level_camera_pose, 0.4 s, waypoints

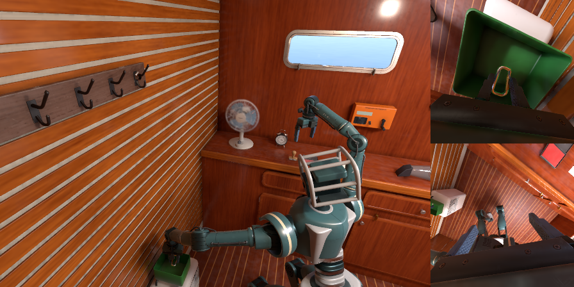R 516 577 1210, 0 100 0, 90 0 44, 110. L -220 1222 895, 0 100 -1, -99 0 11, 34. Camera 1801, 1 46 89, 100 -1 0
R629644552500600500590500544110 L445805474500600499401500511034

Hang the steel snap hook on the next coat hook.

L444770470486599491404489525019
